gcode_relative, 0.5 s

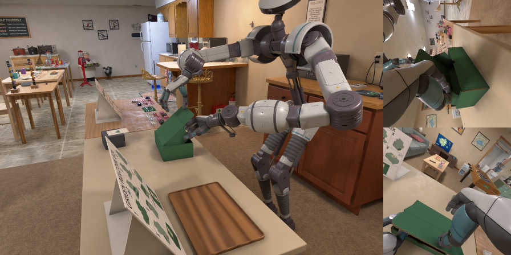R 731 -6 231, 0 1 -100, 100 -9 0, 72, tips 21 12 153, 30 104 154, 5 104 154. L 727 123 119, 87 -5 -49, -1 99 -13, 0, tips 21 -43 152, 30 -60 152, 5 -66 154. Base. Camera 1126 1207 586, -35 -87 -35, -93 38 -2

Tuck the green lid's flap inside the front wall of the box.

T1 G91 G1 X5.3 Y0.0 Z-2.8 A-0.3 B0.7 C0.3 S82.5
T1 M100 (thumb) 0.0 -7.2 0.0
T1 M100 (index) 0.1 6.1 0.0
T1 M100 (middle) -0.1 6.2 0.0
T2 G91 G1 X3.0 Y1.1 Z0.5 A4.8 B-0.2 C-3.4 S8.8
T2 M100 (thumb) -0.6 6.6 0.4
T2 M100 (index) 0.0 -8.3 0.5
T2 M100 (middle) -0.1 -7.2 0.1
